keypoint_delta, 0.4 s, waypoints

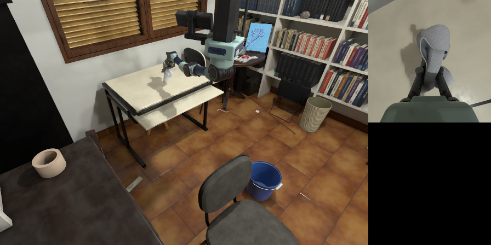R -186 814 1846, -33 75 58, 93 14 35, 7. Base. Camera 1719, -1 62 78, 100 1 0

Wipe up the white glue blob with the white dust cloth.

R500544500504500501496499498 B500500500
